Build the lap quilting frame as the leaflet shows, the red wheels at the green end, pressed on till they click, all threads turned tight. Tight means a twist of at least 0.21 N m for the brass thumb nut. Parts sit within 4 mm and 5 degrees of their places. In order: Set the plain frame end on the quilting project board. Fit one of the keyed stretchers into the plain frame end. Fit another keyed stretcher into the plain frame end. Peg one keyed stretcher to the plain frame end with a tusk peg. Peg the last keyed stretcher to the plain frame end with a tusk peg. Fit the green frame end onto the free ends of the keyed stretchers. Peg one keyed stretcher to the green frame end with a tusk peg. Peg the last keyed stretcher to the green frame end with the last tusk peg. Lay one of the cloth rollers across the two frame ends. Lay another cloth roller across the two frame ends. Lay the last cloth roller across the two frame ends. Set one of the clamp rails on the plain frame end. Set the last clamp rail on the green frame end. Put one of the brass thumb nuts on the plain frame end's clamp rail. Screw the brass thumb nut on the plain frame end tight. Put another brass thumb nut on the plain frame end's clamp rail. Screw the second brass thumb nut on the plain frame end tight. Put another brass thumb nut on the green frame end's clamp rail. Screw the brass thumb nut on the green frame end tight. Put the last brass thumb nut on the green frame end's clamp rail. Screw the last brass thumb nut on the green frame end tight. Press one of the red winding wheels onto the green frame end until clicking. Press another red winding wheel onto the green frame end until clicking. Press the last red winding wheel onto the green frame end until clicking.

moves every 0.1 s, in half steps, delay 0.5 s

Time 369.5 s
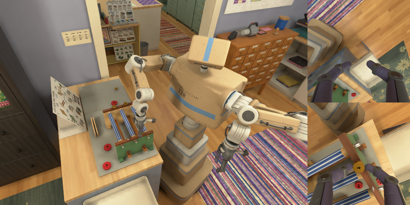C543 R488728423500600500511500401030t500476647i500523647e482635474 L582699356487599489482487403035t500526646i500475647e645627359

R501498504500386500500e504506492
R501498504500386500500
R501500504500388500500e501512492
R502500506500386500500e500512493
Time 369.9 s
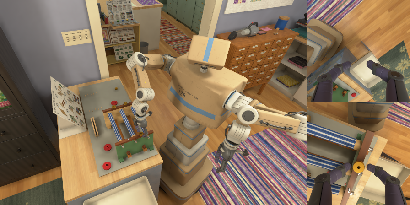C543 R488728423500600500580500440035t500474647i500526647e486631474 L582699356487599489482486403035t500526646i500475647e645627359

R502500506500384500500
R501498504500384500500e504508492
R501498504500386500500e500512493
R501500504500386500500e500512493
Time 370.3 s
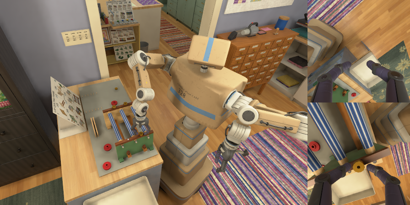C543 R488727423500600500600500508035t500474647i500526647e486630474 L582699355487599489482486403035t500526646i500475647e645626359

R501500504500388500500e501510492
R502500503500388500500
R502498503500386500500e504508492
R502498506500386500500e500512493
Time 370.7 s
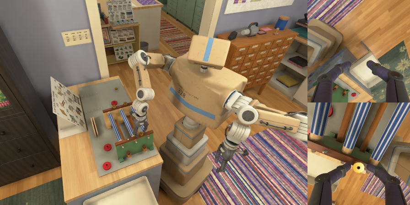C543 R488727423500600500562500579035t500474647i500526647e487629474 L582699356487599489482486403035t500526646i500475647e645627359

R502498506499388498500e496512495
R501500504500388500500
R501500504500386500500e505510489
R501498504500388500500e499514491
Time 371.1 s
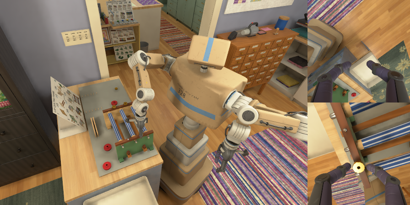C543 R488728423500600500473500596035t500474647i500526647e487629474 L582699356487599489482486403035t500526646i500475647e645627359

R501498504499386498500
R501500504500386500500
R501498504500394500500
R501498504500430500500
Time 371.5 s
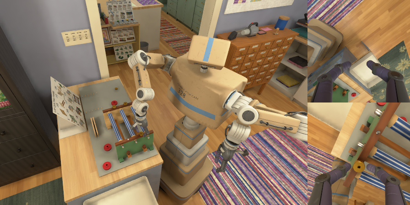C543 R488728423500600500411500546035t500474647i500526647e487629474 L582699356487599489482486403035t500526646i500475647e645627359

hold
R502500506500496500500
hold
Rt500506500i500495500
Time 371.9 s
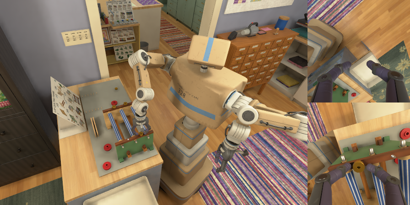C543 R488728423500600500406500467035t500474647i500526647e489627474 L582699356487599489482486403035t500526646i500475647e645626359

hold
R502500503500502500500t500506500i500495500
R501500504500506500500t500506500i500495500
R501498504500516500500t500502499i500499499
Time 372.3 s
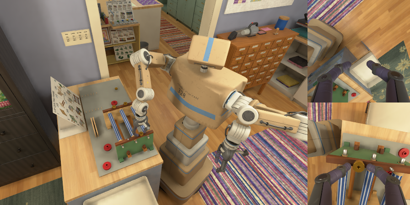C543 R488727423500600500415500448035t500474647i500526647e489626474 L582699356487599489482487403035t500526646i500475647e645626359

R501498504500550500500t500505498i500493498
R501500504500588500500t500509496i500487495
R501500504500610500500t500511496i500484495
R501500504498612501500i500486495
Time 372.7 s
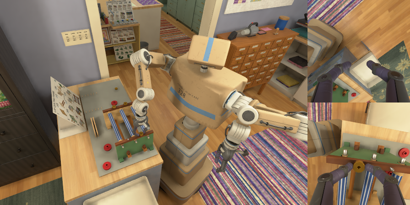C543 R488728423500600500414500449026t500479647i500521647e489626473 L582699356487599489482486403035t500526646i500475647e645626359

R501498504498614501500t500511496i500486495
R501498504500614500500
R501500504500612500500
R501500504500616500500
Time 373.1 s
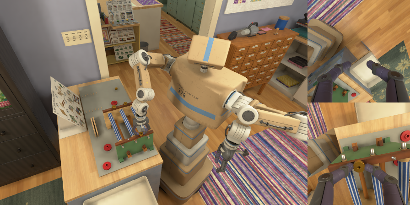C543 R488728423500600501400500491023t500481646i500520646e488628474 L582699356487599489482487403035t500526646i500475647e645626359

R501498504500614500500
R502498506500612500500
R502500506500612500500e500520490
R502500506500614500500
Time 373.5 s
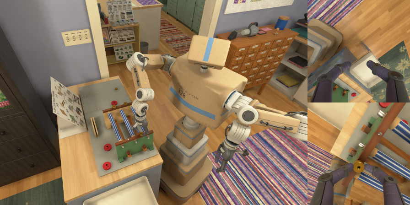C543 R488728423500600500425500566022t500481646i500519646e484633474 L582699356487599489482487403035t500526646i500475647e645626359

R502498506500612500500e507506490
R502498506500612500500e509502489
R502498506500612500500e509504489
R502500506500614500500e507506490
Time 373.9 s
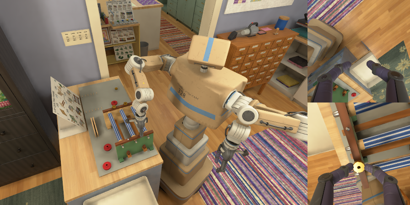C543 R488728423500600500499500600022t500481646i500519646e480638475 L582699355487599489482487403035t500526646i500475647e645626359

R502498506500614500500e506508491
R502498506500614500500e506506491
R502500506500614500500e506506491
R502498506500614500500e506506491
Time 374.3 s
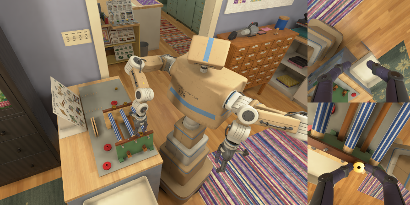C543 R488728423500600500579500562022t500481646i500519646e480639475 L582699355487599489482486403035t500526646i500475647e645627359

R502498506500614500500e506506491
R502498506499616498500e503508493
R504498505499612498500e504506492
R504500505500612500500
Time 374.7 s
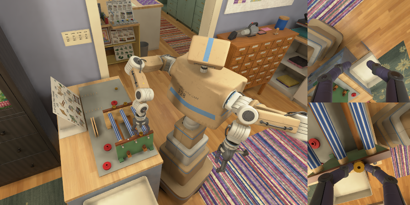C543 R488728423500600500600500494022t500481646i500519646e480639475 L582699355487599489482486403035t500526646i500475647e645627359

R502498503500616500500e506508491
R501498504500614500500e507502493
R502498506500612500500e506506491
R501500504500606500500
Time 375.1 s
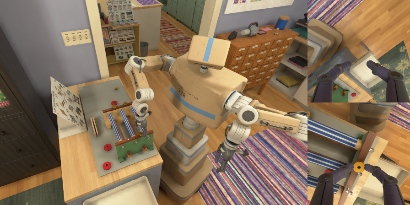C543 R488728423500600500556500417022t500481646i500519646e480639475 L582699356487599489482486403035t500526646i500475647e645627359

R501500504500568500500
hold
hold
hold
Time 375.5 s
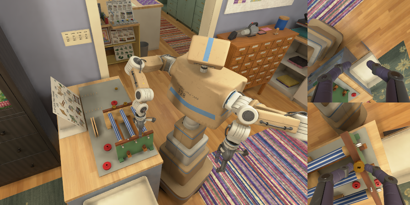C543 R488728423500600500476500403022t500481646i500519646e480639474 L582699356487599489482486403035t500526646i500475647e645627359

Rt500505498i500493498
R501498504500490500500t500501500i500499500
R502498503500452500500t500498500i500502500e511490495
R504498505500410500500t500496500i500504500
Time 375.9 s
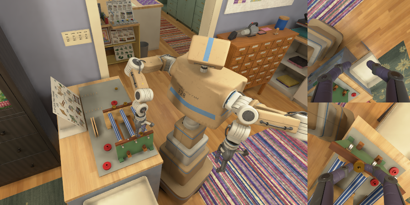C543 R488728423500600501449501414022t500481646i500519646e480641474 L582699356487599489482486403035t500526646i500475647e645627359

R502498506500392500500i500504500
R501500504499386498500i500503500e515482494
R501500504499384498500t500498500
R502498506500388500500
R502500506500384500500
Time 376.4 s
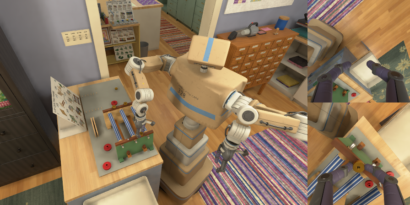C543 R488728423500600501479501402027t500478646i500522646e481639474 L582699356487599489482487403035t500526646i500475647e645627359

R502500506500386500500
R501498504500386500500
R501498504500388500500
R501498504500386500500i500501500e506504491
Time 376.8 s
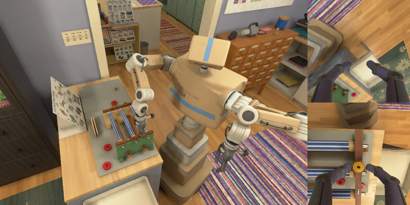C543 R488728423500600500550500413032t500475646i500524646e483635474 L582699356487599489482486403035t500526646i500475647e645627359

R501500504499386498500e498512494
R502500506499388498500
R502500506500384500500e504508492
R501498504500386500500e500514490
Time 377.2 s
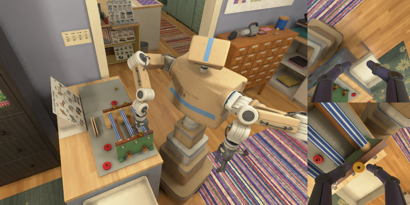C543 R488728423500600501599500487033t500475646i500524646e486630474 L582699356487599489482487403035t500526646i500475647e645627359

R501500504500384500500e499514491
R501500504500388500500e503508493
R501498504500388500500e504508492
R501498504500386500500e503508493
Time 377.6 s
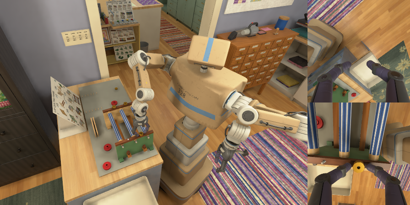C543 R488728423500600500577500564034t500475646i500525646e486629474 L582699356487599489482486403035t500526646i500475647e645627359

R504498505500388500500e503508493
R504500505499384498500e500512493
R501500504499384498500
R501498504500388500500e504506492
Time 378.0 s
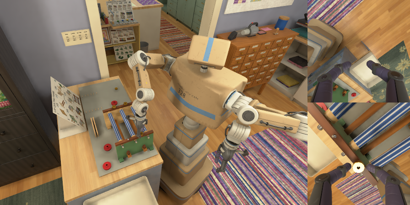C543 R488728423500600501504499600034t500475646i500525646e486630474 L582699356487599489482487403035t500526646i500475647e645627359

R501498504500388500500e500512493
R501500504500388500500
R501500504500388500500
R501498504500386500500
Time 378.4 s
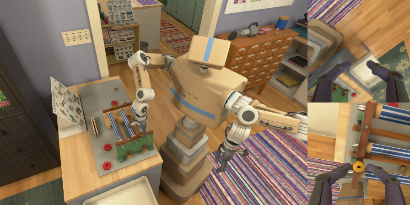C543 R488728423500600500429500570034t500475646i500525646e486630474 L582699356487599489482487403035t500526646i500475647e645627359

R501498504499392498500
R501498504499432498500
hold
hold
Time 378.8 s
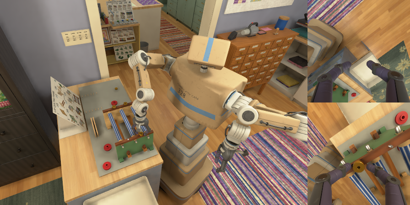C543 R488728423500600501400500497034t500475646i500525646e488628474 L582699356487599489482487403035t500526646i500475647e645627359

hold
Rt500505500i500495500
R501500504500502500500
R501500504500506500500t500505500
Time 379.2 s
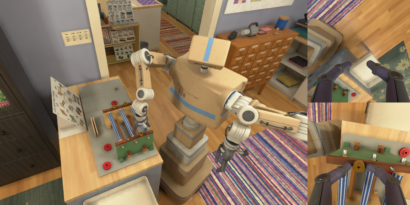C543 R488728423500600500414500448034t500475646i500525646e490626473 L582699356487599489482486403035t500526646i500475647e645627359

R502500506500514500500t500505500i500495500
R502498503500550500500t500500499i500495500
R502498503500588500500t500502499i500499499
R501500504500610500500t500505498i500493498
R502500506500614500500t500510497i500488495
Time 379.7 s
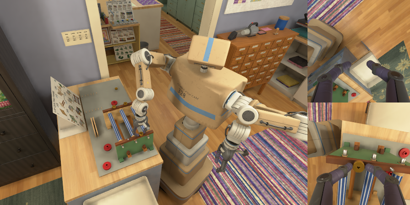C543 R488728423500600500414500449027t500479646i500522646e490626473 L582699356487599489482486403035t500526646i500475647e645627359

R502500506500612500500t500511497i500485495
R502500506501616502500
R502500506501616502500
R502500506500614500500
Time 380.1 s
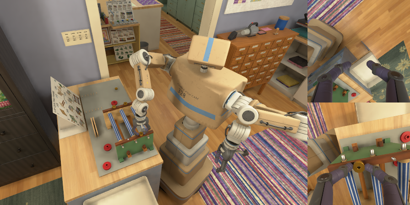C543 R488728423500600500400500491025t500479646i500521647e489627474 L582699355487599489482487403035t500526646i500475647e645627359

R502500506500612500500
R502498506500612500500
R502498506500614500500
R502500506500614500500e500520490
